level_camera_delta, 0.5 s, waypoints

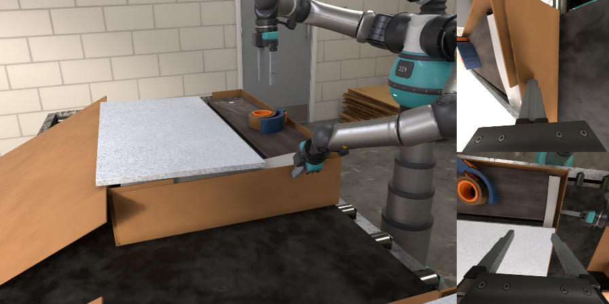R 108 224 1190, 0 100 0, 28 0 -96, 80. L 179 482 1056, -19 71 68, 20 71 -68, 0. Camera 647, -1 36 93, 100 4 0

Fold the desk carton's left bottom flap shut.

R501503505500506500500 L504494488497500499515
